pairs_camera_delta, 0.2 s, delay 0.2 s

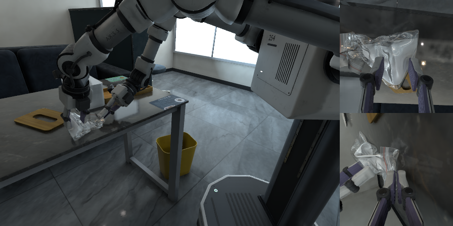R -249 12 665, -57 73 -38, 29 61 74, 2. L -301 25 571, -34 69 63, -64 32 -70, 38. Camera 1096, 4 -89 -45

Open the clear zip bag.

R: position x=+0 y=+0 z=+0 grip=-2 | L: position x=+2 y=+4 z=+3 rotation rx=+0.1 ry=+0.0 rz=+0.1 grip=-26
